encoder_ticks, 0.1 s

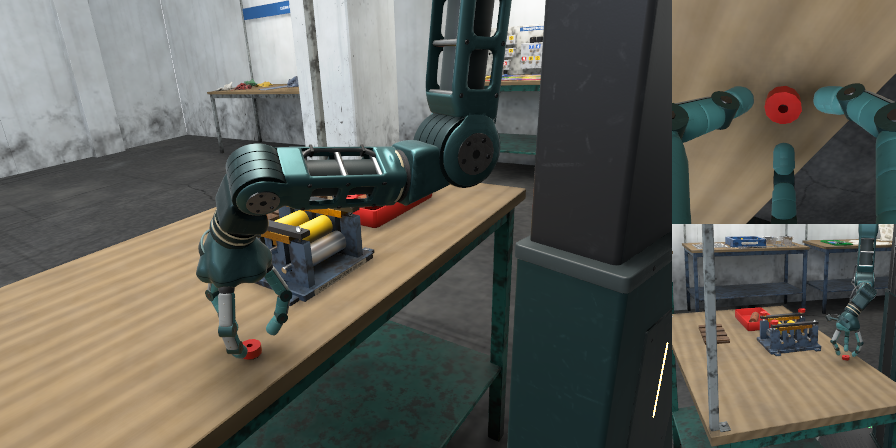R joints -74 -1 100 -34 -78 -120, 227 299 40, 0 0 -100, -96 -27 0, 52, tips 0 -34 152, 29 17 152, -30 17 153. Torso joints 823. Base. Camera -323 510 411, 77 -53 -36, -59 -80 -9
1201,2033,3187,1656,1162,681,52,0,-34,152,29,17,152,-30,17,153,823,0,0,2048

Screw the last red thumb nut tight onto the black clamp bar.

1203,2034,3176,1656,1172,686,52,0,-35,152,29,17,152,-30,17,153,823,0,0,2048
